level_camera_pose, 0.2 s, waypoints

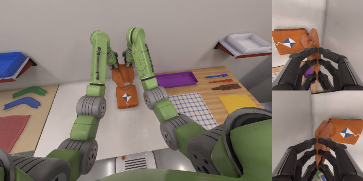R -54 481 565, -21 93 32, 17 35 -92, 1, tips 18 -9 144, 18 8 143, -18 7 144, -18 -9 144. L -147 481 548, 8 93 37, -17 -35 92, 0, tips 18 9 144, 18 -6 144, -18 -7 144, -18 9 145. Base. Head -8 55. Camera 1607, 0 82 57, 100 0 0
R486620391479593532517535408001t500500500i500500500m500500500r500500500 L463620387508593537483465592000t500500500i500500500m500500500r500500500 B500500500 E500500

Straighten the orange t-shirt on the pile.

R486620391479593532517535408000t500522487i500469480m500469480r500533479 Lt500478488i500531480m500533479r500466478
